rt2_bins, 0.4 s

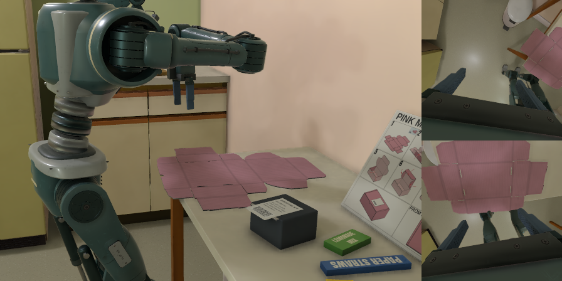R 321 18 1018, 1 -8 -100, -16 -98 8, 110. L 361 451 1126, 0 0 -100, 0 -100 0, 110. Base. Camera -373 -1259 1320, 51 82 -28, 85 -53 1

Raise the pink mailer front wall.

0 87 107 75 134 125 103 0 128 128 128 128 128 128 0 128 128 128
